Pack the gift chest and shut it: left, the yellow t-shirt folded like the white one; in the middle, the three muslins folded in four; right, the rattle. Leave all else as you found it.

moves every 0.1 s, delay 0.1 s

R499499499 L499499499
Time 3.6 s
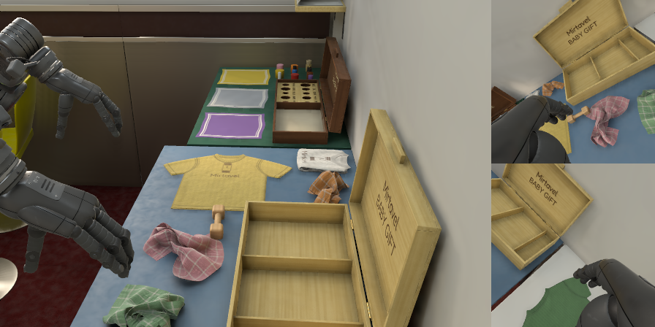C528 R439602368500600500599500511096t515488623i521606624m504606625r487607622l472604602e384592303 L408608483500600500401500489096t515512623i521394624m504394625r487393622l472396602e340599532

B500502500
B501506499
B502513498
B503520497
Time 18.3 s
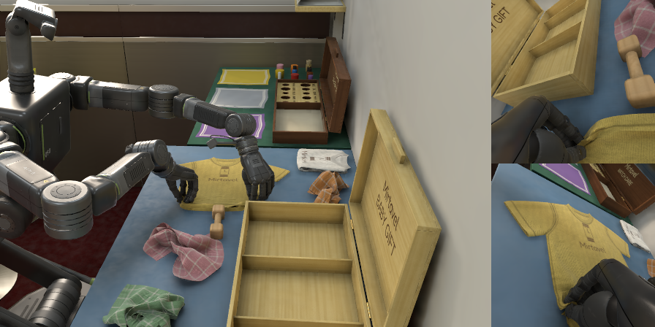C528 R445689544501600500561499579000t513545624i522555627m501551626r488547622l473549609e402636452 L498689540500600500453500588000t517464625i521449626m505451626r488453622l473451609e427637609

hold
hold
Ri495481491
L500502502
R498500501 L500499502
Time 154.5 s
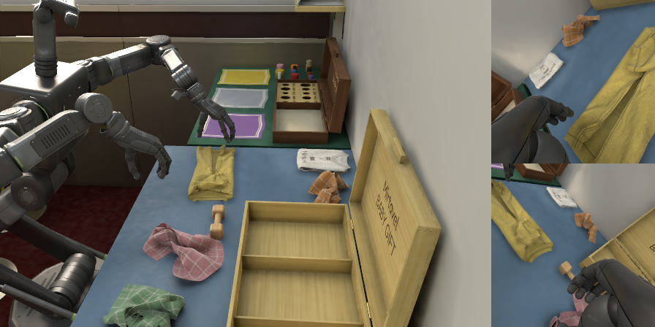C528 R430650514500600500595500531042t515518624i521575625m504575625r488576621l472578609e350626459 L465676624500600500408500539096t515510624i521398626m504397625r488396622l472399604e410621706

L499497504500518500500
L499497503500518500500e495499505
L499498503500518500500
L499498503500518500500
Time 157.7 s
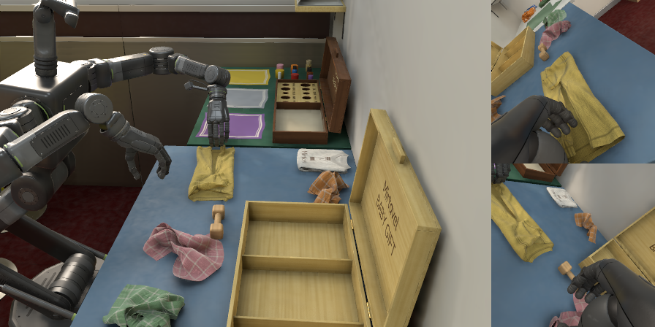C528 R430650514500600500595500531042t515518624i521575625m504575625r488576621l472578609e350626459 L465681628500600500499500600044t515482624i521421625m504424625r488422622l472422610e412631705

L499504500t500498500i500504500r500503500
L499504500t500498500m500502500
L499504500t501487498i500507499m500503499
L499504500500501499500t500499500i500501500m500501500
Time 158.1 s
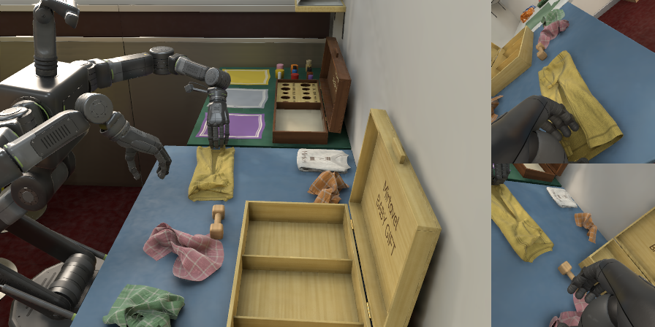C528 R430650514500600500595500531042t515518624i521575625m504575625r488576621l472578609e350626459 L465683628499600500500500600037t515479624i521427625m504427625r488426622l472424610e412631705

L499504500m500499500
L499504500m500499501
L499504500
L499504500
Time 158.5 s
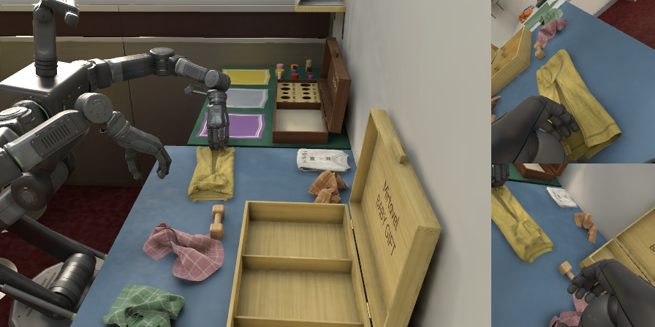C528 R430650514500600500595500531042t515518624i521575625m504575625r488576621l472578609e350626459 L465685628500600500501500600035t515478624i521428625m504427625r488427622l472425610e412632705

L499504500
L499504500500501500500
L499504500
L499504500
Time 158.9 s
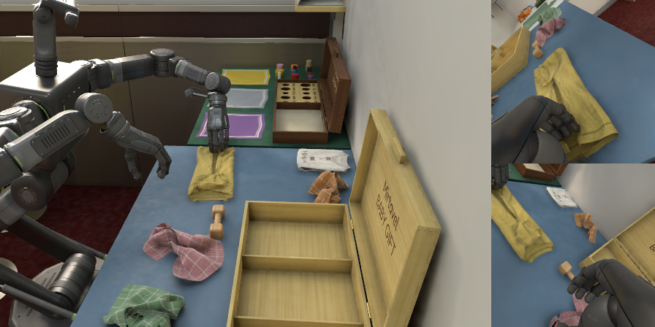C528 R430650514500600500595500531042t515518624i521575625m504575625r488576621l472578609e350626459 L465687627500600500502500600036t515478624i521428625m504428626r488427622l472425610e412633704

L499504500
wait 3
L499500501
hold
L499501501
L499502501i501499500r500500499
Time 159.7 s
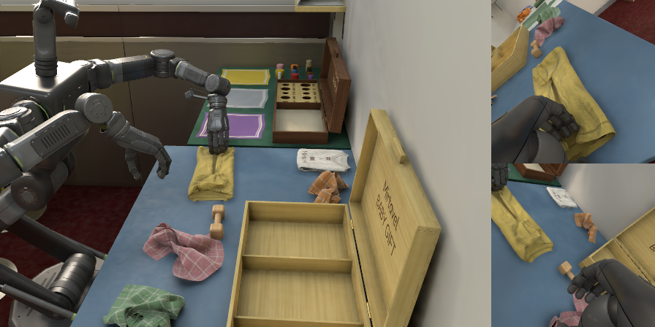C528 R430650514500600500595500531042t515518624i521575625m504575625r488576621l472578609e350626459 L464689627500600500502500600036t515478624i521428625m504428626r488427622l472425610e412634704

hold
L499502501
Lm500499499
Li500499501r500500501
Lm500499500
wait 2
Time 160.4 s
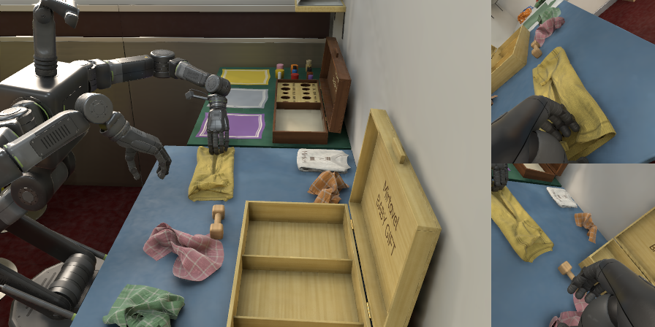C528 R430650514500600500595500531042t515518624i521575625m504575625r488576621l472578609e350626459 L465689627500600499502501600036t515478624i521428626m504427625r488427622l472425610e412634704

L499502500t500496500i500506500m500504500r500505500l500504500
L499502498
L499502497t500496500i500506499m500504500r500505500l500504500
L499502498t500496500i500506499m500504500r500505500l500505500
L499502498i500505500m500504500r500505500l500505500
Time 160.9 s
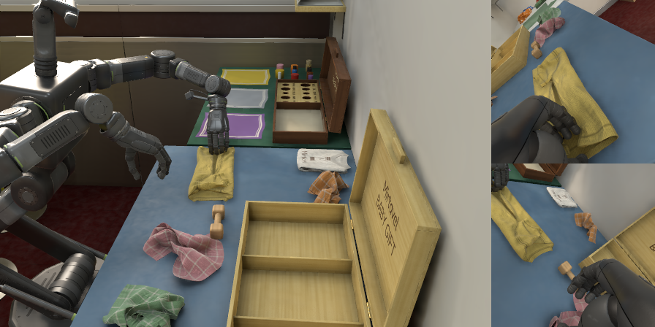C528 R430650514500600500595500531042t515518624i521575625m504575625r488576621l472578609e350626459 L465689626500600499502501600026t515474624i521434625m504432625r488433622l472429610e413634704

L499502498t500497500m500504500r500505500l500505500
L499502497t500496500i500504500m500504500r500505500l500506500
L499502497t500496500i500504500m500504500r500505500l500506500
L499502497t500496500i500503500m500504500r500505500l501506500
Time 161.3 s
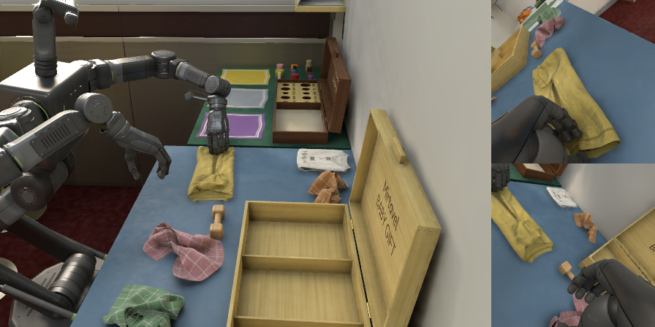C528 R430650514500600500595500531042t515518624i521575625m504575625r488576621l472578609e350626459 L465689624500600499502501600015t515470624i521441625m504438625r488440622l472438610e414634703

L499502498t500496500i500503501m500503501r500505500l501506500
L499502497t500495500i500503501m500503501r500505500l500506500
L499503497t500495500i500503501m500504501r500505500l500506500
L499503498t500495500i500504500m500504500r500505500l500506499
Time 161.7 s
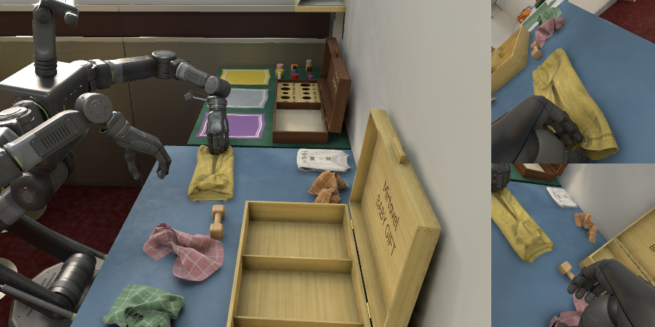C528 R430650514500600500595500531042t515518624i521575625m504575625r488576621l472578609e350626459 L464689623500600499502501600005t515465625i521448625m504444625r488447622l472445610e415634702

Lt500494500i500504500m500504500r500505500l500506499
Lt500493500i500504500m500504501r500505500
Lt500492499i500504499m500504500
L499503501t500496499m500505500
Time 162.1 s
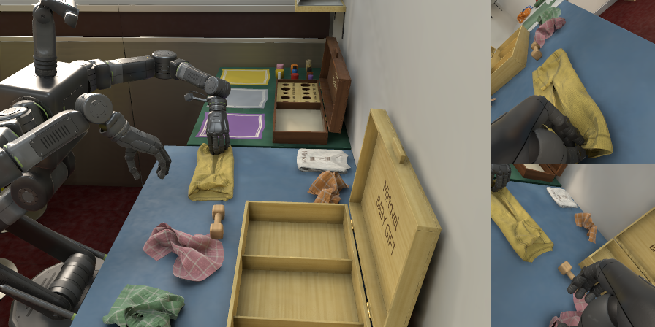C528 R430650514500600500595500531042t515518624i521575625m504575625r488576621l472578609e350626459 L464689622500600499502501600000t515464626i521450625m504448626r488452622l472451609e415634702

Lt501489497i500503499m500502499
L499503501t502476491i499509496m500504497
Lt504465485i498515493m501507496
Lt505463482i498518492m501508496
L499501501
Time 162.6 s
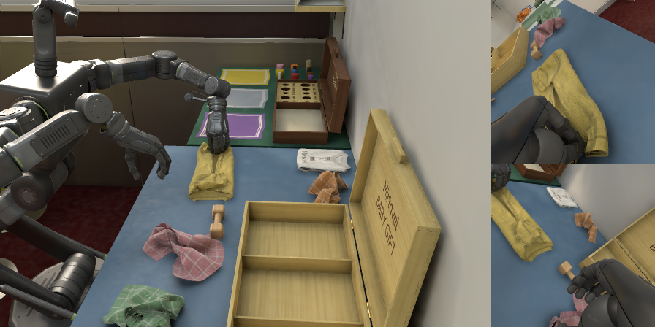C528 R430650514500600500595500531042t515518624i521575625m504575625r488576621l472578609e350626459 L464689622500600500502500600000t513458624i521454624m504450625r488453622l472451609e415634701

L499499501
L499496500
L499491499
L499486497
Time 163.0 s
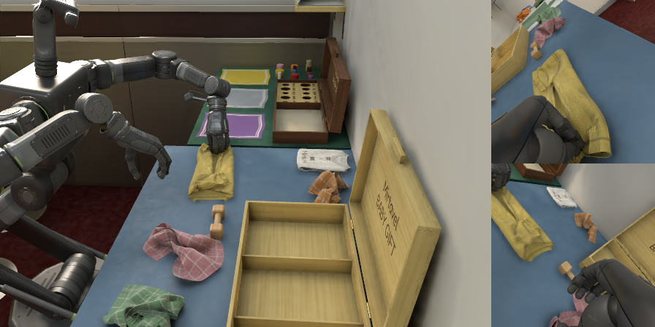C528 R431650514500600500595500531042t515518624i521575625m504575625r488576621l472578609e350626459 L464688622500600500502500600000t511455623i520454624m505449626r488453622l472451609e415634702

L498481496
L498480495501500500500
L499480494
L499481493501500500500
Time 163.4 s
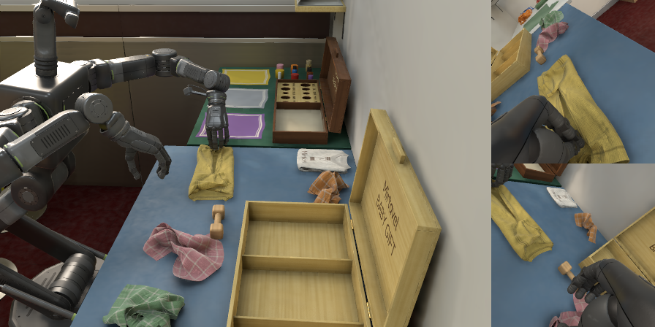C528 R430650514500600500595500531042t515518624i521575625m504575625r488576621l472578609e350626459 L464682620500600500502500600000t511454623i520454624m505448626r488453622l472451609e415631701

L499481492501500500500
L499482491502500500500t505486495i500505498m500506497r500496500l500496500e506487491
L499482490503500499500t505487495i500504498
L499483489503500499500t504493497i501502499m499503498
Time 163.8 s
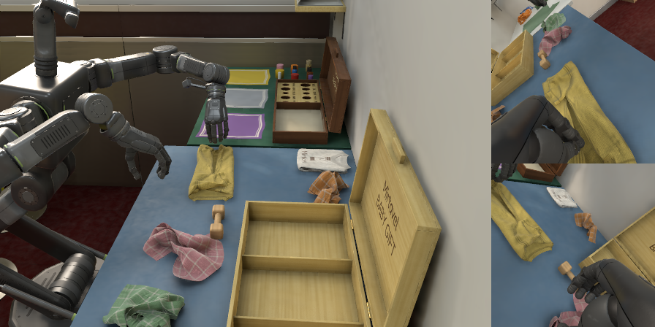C528 R430650514500600500595500531042t515518624i521575625m504575625r488576621l472578609e350626459 L464673617500600503502497600000t512455624i521452625m504448626r488451622l472449609e418626697

L499485489503500500500t502496498i500501499m499502499
L499487491503500500500t502499499i501500500m500501500
L499491493m500501500
L499494496501500500500
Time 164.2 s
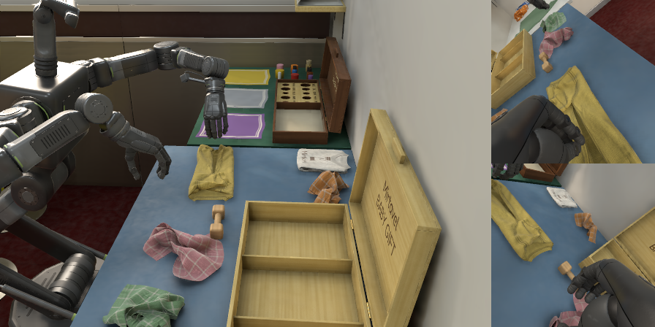C528 R430650514500600500595500531042t515518624i521575625m504575625r488576621l472578609e350626459 L464668612501600507502493600000t513456623i523450625m503448626r488449622l472447609e420622693

L500497499501500500500t501498499
Li499500500
hold
hold
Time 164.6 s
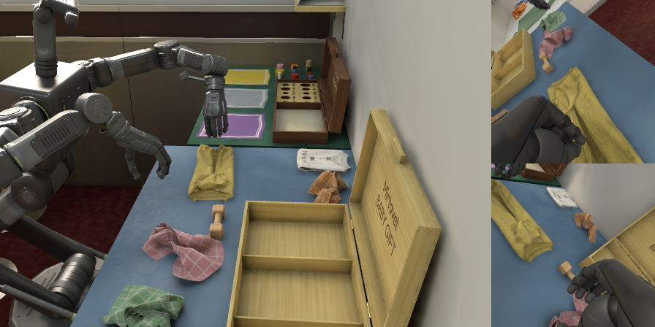C528 R430650514500600500595500531042t515518624i521575625m504575625r488576621l472578609e350626459 L464667611500600509502491600000t513456623i522450625m503448626r488449622l472447609e421622692

L499503504499500500500t501499500m500500499r500499500l500499501
L500506508497500500500t501509502i501490502m500492501r499491501l498491502
L500507510497500500500t501524502i501476502m500480501r499481501l499477502
L500507510497500500500t501530500i501470500m501476500r500472499l501474500
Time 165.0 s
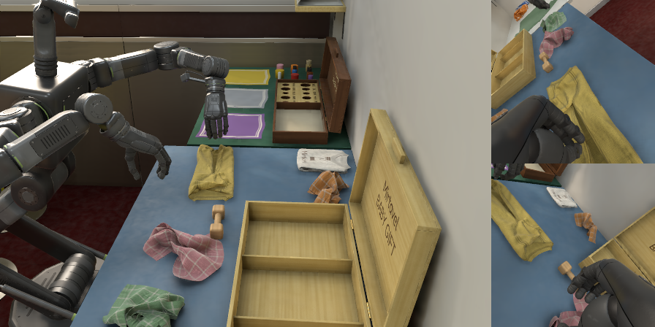C528 R430650514500600500595500531042t515518624i521575625m504575625r488576621l472578609e350626459 L464669613500600506502494600003t513461624i523444627m503443626r487443623l471441611e420623694

L500508509497500500500i499482499
L500508509i499490498m501488499l502491498
L500507507498500500500t501504500l501496499
L500507507498500500500i499498499
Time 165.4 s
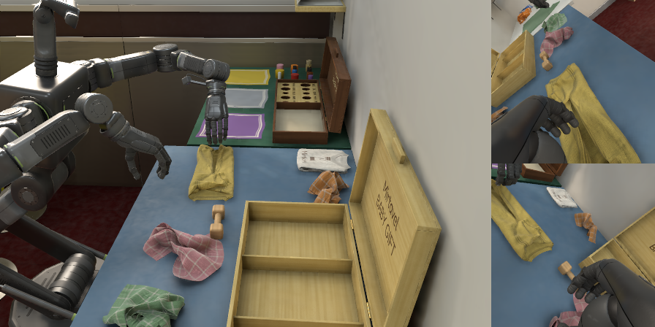C528 R430650514500600500595500531042t515518624i521575625m504575625r488576621l472578609e350626459 L465673617500600503502497600054t514488624i522419626m504419626r487419621l473417609e418627698

L500508506498500500500t501500501
L500508505
L500508505499500500500e498502503
L500508505
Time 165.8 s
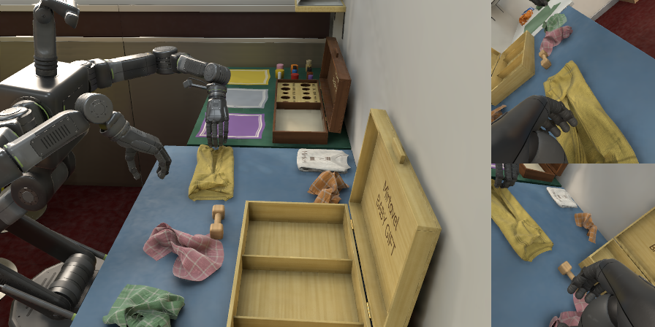C528 R430650514500600500595500531042t515518624i521575625m504575625r488576621l472578609e350626459 L465677619500600500502500600055t515488625i521418625m504418626r487419621l473417609e417629699

L500508504
L499509502
L499509502
L499510502
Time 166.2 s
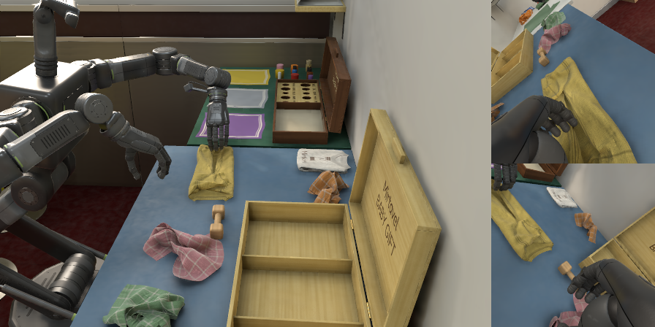C528 R430650514500600500595500531042t515518624i521575625m504575625r488576621l472578609e350626459 L465681620500600500502500600055t515488625i521418625m504418626r487419621l473417609e416631700

L499509502
L499509502
L499510502
L499510501
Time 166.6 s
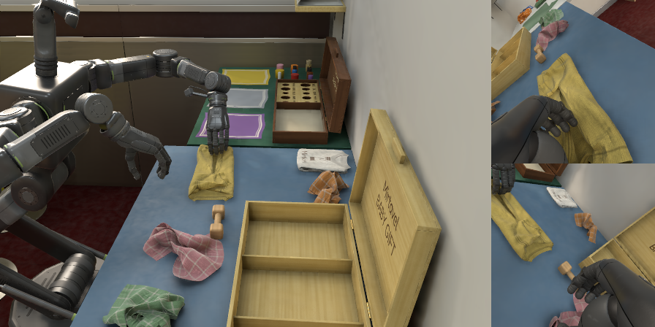C528 R430650514500600500595500531042t515518624i521575625m504575625r488576621l472578609e350626459 L465684620500600500502500600055t515488625i521418625m504418626r487419621l473417609e416632700

L500510501
L500509501
L499506501
hold
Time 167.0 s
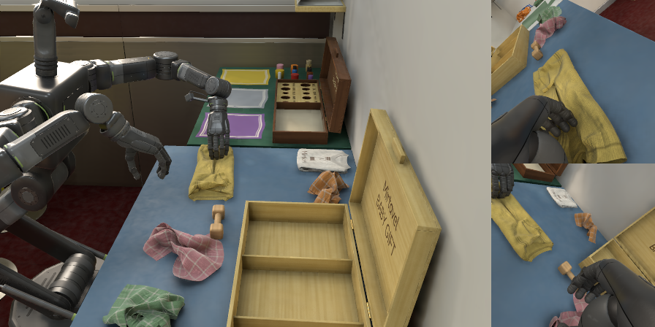C528 R430650514500600500595500531042t515518624i521575625m504575625r488576621l472578609e350626459 L465689620500600500502500600055t515488625i521418625m504418626r487419621l473417609e416635700

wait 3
L499501501
L499502501
hold
L499502501i499500501
hold
hold
Lt500495500i500505500m500505500r500505500l500504500
hold
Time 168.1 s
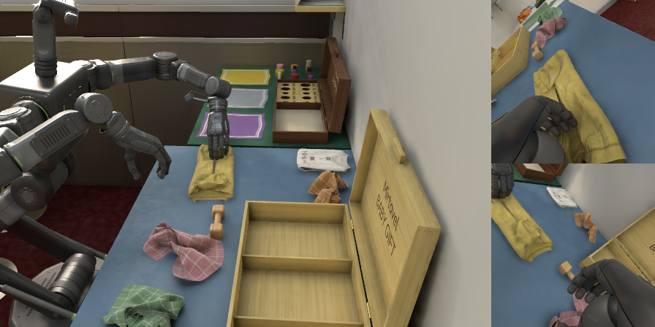C528 R430650514500600500595500531042t515518624i521575625m504575625r488576621l472578609e350626459 L465689620500600499502501600054t515488625i521419626m504419625r487419621l473417609e416635700

Lm500505500r500505500l500504500
Lt500496500i500505500m500505500r500505500l500504500
Lt500495500i500506500m500505500r500505500l500504500
L499503502m500505500r500505500l500504500
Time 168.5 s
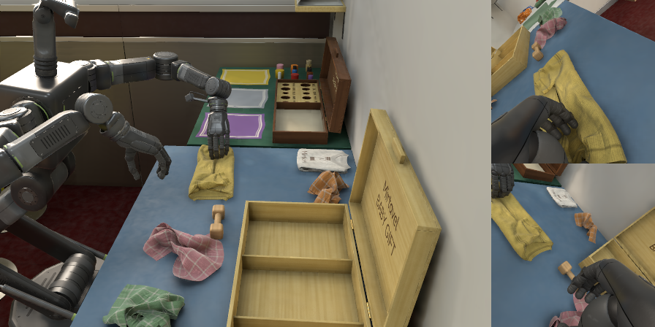C528 R430650514500600500595500531042t515518624i521575625m504575625r488576621l472578609e350626459 L465689620500600499502501600043t515482625i521422626m504426625r487426621l473423609e416635700

Lt500495500i500506500m500505500r500504500l500504500
Lt500495500i500506500m500505500r500504500l500504500
Lt500494500i500507500m500505500r500504500l500504500
Lt500494500i500507500m500505500r500504500l500504500
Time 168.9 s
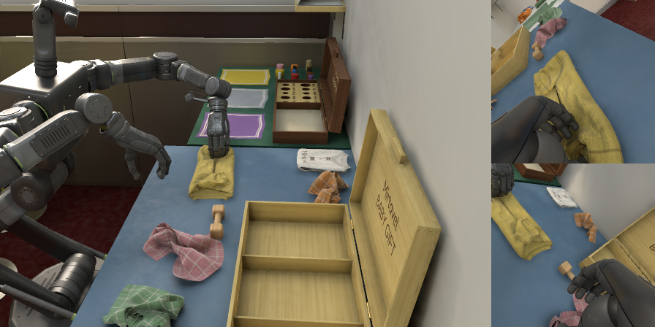C528 R430650514500600500595500531042t515518624i521575625m504575625r488576621l472578609e350626459 L465688620500600499502501600032t515476625i521427626m504432626r487431621l473428609e416635700

Lt500494500i500507500m500506500r500504500l500505500
L499502502t500494500i500508500m500506500r500504500l500505500
Lt500494499i500508499m500506499r500504500l500505500
Lt500494499i500508499m500506499r500504500l500506500
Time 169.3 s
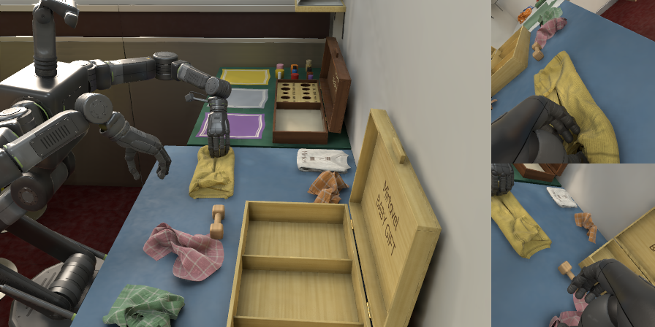C528 R430650514500600500595500531042t515518624i521575625m504575625r488576621l472578609e350626459 L465688620500600499502501600018t515469625i521434626m504439626r487436621l472434609e416635700

Lt500495500i500507500m500505500r500504500l500506500
L498503502t500496500i500506500m500504500r500504500l500506500
Lt500495500i500507499m500505500r500504500l500506500
Lt500494500i500508499m500505500r500505500l500506500
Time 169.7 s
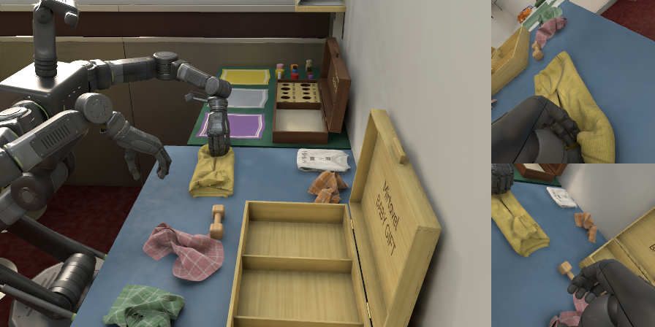C528 R430650514500600500595500531042t515518624i521575625m504575625r488576621l472578609e350626459 L465688620500600500502500600008t515465625i521440626m504444625r487441621l472441609e416635700

L499502503t500494500i500502500m500505500r500505500l500506500
Lt500497499m500506499r500505500l501506500
L499503502t500491497i500505498m500503498r500506500l501505500
Lt502478493i499513496m500506497r500506500
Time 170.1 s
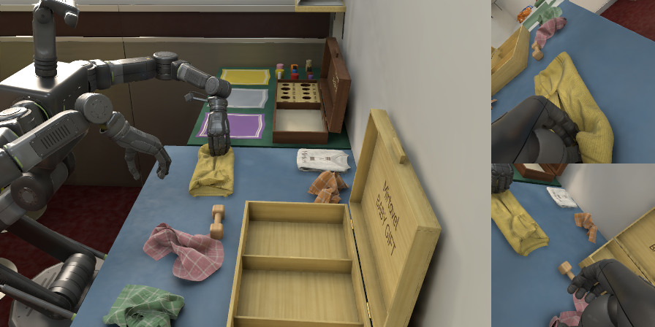C528 R430650514500600500595500531042t515518624i521575625m504575625r488576621l472578609e350626459 L465688620500600500502500600004t515464626i521442626m504448627r487447622l472448610e416635700

Lt503467486i499518493m501508495
Lt504463482i498520491m501510494
Lm501511494
Li495518492
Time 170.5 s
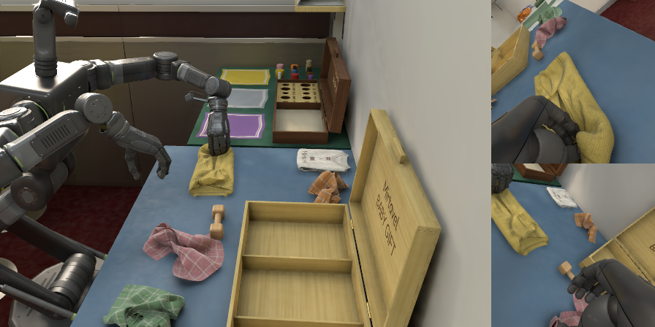C528 R430650514500600500595500531042t515518624i521575625m504575625r488576621l472578609e350626459 L465689620500600500501500600000t515460625i527448625m505447626r487452622l473451610e416635700

Li491513494
hold
Li494515493
Li499518492
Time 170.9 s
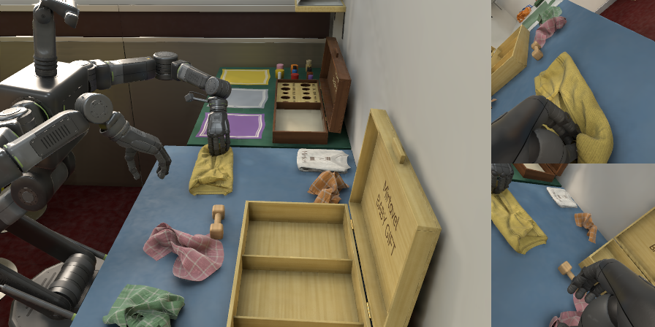C528 R430650514500600500595500531042t515518624i521575625m504575625r488576621l472578609e350626459 L465688620500600500502500600000t512459624i520446625m505447626r487453622l473451610e416635700

hold
hold
Li495516492
Li495515493
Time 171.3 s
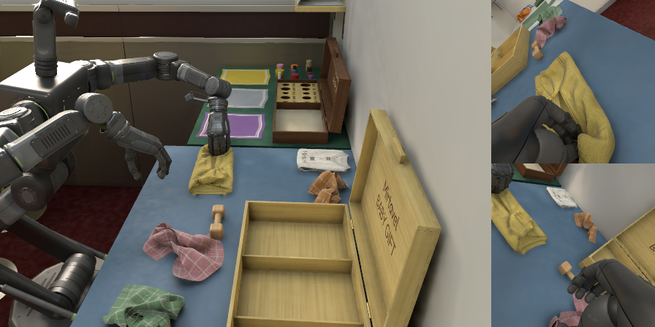C528 R430650514500600500595500531042t515518624i521575625m504575625r488576621l472578609e350626459 L465689620500600500501500600000t513459624i525448625m505446626r487453622l473451610e416635700

hold
hold
Li498516492
hold
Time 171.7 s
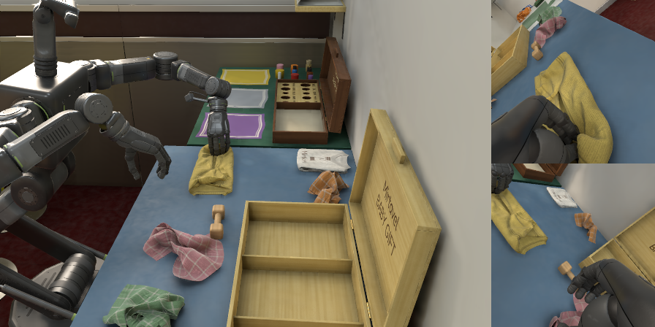C528 R430650514500600500595500531042t515518624i521575625m504575625r488576621l472578609e350626459 L465689620500600500502500600000t512459624i520448625m505446626r487453622l473451610e416635700

hold
Li496515493
hold
hold
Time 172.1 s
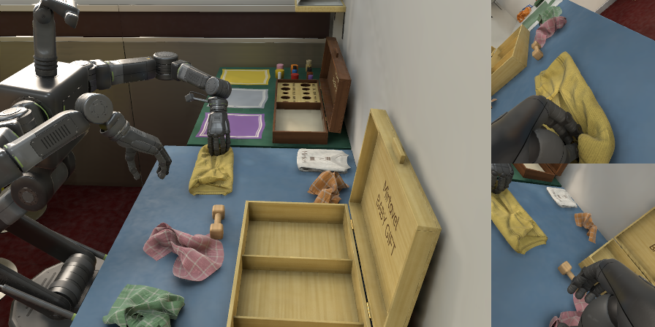C528 R430650514500600500595500531042t515518624i521575625m504575625r488576621l472578609e350626459 L465689620500600500501500600000t513459624i526450625m505446626r487453622l473451610e416635700

Li492511494
hold
Li495514493
hold
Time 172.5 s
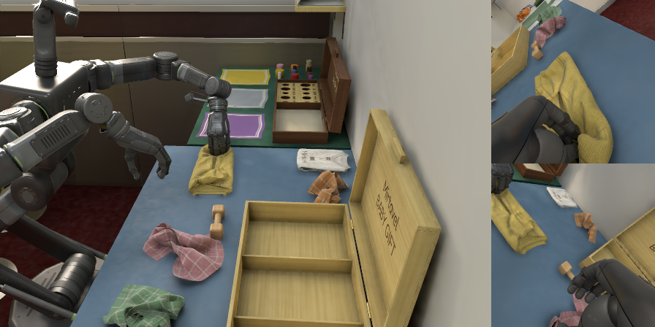C528 R430650514500600500595500531042t515518624i521575625m504575625r488576621l472578609e350626459 L465689620501600500502500600000t511459624i520448625m505446626r487453622l473451610e416635700

hold
L499500501
L499498501
L499493500i501517493
L499488499501501500500
L499483497503501500500
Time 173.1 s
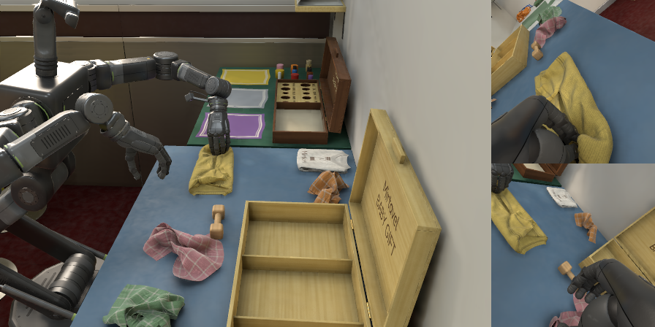C528 R431650514500600500595500531042t515518624i521575625m504575625r488576621l472578609e350626459 L465687620500600500502500600000t510459624i519448625m504445627r487453622l473451610e416634700

L499481495504500500500
L499481494504500499500
L499482493504500499500
L499482491506500499500
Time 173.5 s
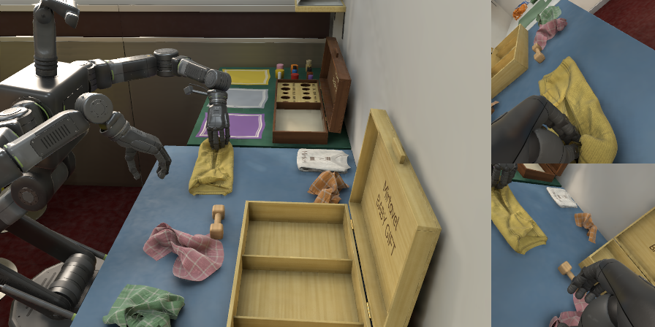C528 R430650514500600500595500531042t515518624i521575625m504575625r488576621l472578609e350626459 L465681618501600505502495600000t510459624i519448625m504445627r487453622l473451610e418630698

L499483489507500499500
L499484486508500499500e510482481
L499485485509500499500e511481477
L499486484509500499500e509483478
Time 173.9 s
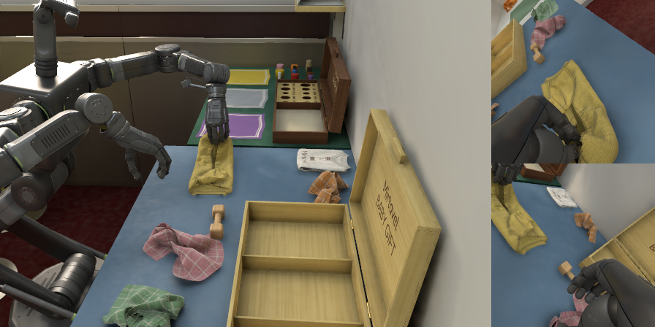C528 R430650514500600500595500531042t515518624i521575625m504575625r488576621l472578609e350626459 L465674614502599515502485599000t510459624i519448625m504445627r487453622l473451610e421624692

L498489484508500499500e509486477
L498491484508500499500
L499491484508500499500
L499492482508500499500
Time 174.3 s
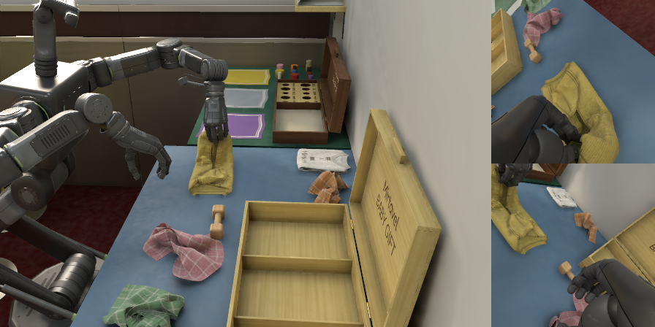C528 R430650514500600500595500531042t515518624i521575625m504575625r488576621l472578609e350626459 L465669606503596529502471596000t510459624i519448625m504445627r487453622l473451610e426617679

L498493481508500499500
L498495483508500499500
L498496485507500499500
L499498489505500499500
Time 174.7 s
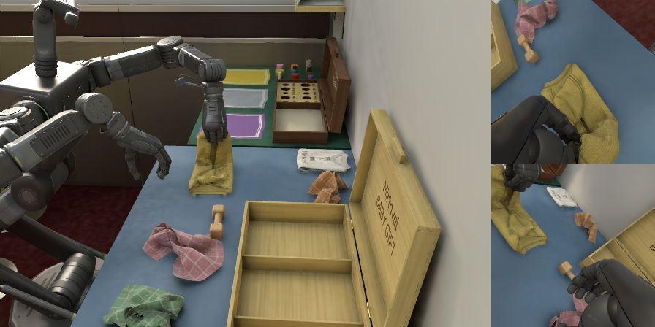C528 R430650514500600500595500531042t515518624i521575625m504575625r488576621l472578609e350626459 L465666599504592540501460592000t510459624i519448625m505445627r487453622l473451610e429613668

L499499493503500500500
L499498497
hold
hold
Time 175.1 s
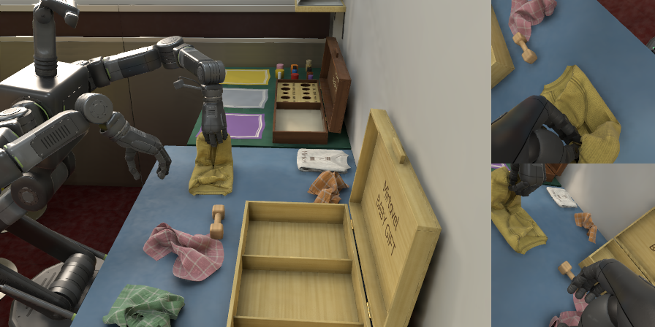C528 R430650514500600500595500531042t515518624i521575625m504575625r488576621l472578609e350626459 L465666596504590543501457590000t510459624i519448625m505445627r487453622l473451610e429613665

hold
hold
L499500498501500500500
L500500495502500499500
L500500491503500499500
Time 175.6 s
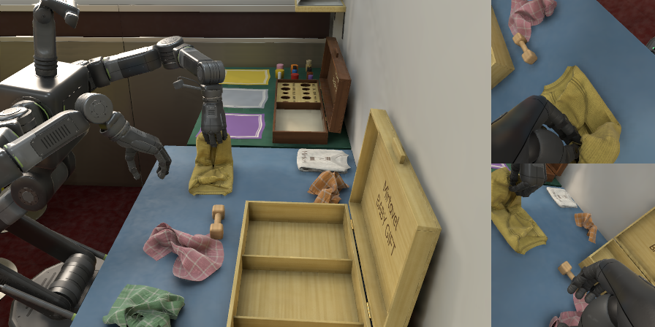C528 R430650514500600500595500531042t515518624i521575625m504575625r488576621l472578609e350626459 L465666595504590544501456590000t510459624i519448625m505445627r487453622l473451610e429612663

L499500488504500499500e501496481
L499502485506500499500e501496474
L500503484506500499500e501497471
L500504484506500499500
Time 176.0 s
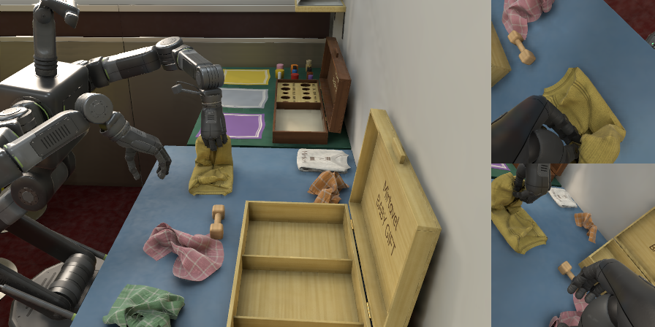C528 R430650514500600500595500531042t515518624i521575625m504575625r488576621l472578609e350626459 L465667589505586551501449586000t510459624i519448625m505445627r487453622l473451610e430611653

L499505484507500499500
L499506485507500499500
L499507486506500499500
L499509488506500499500
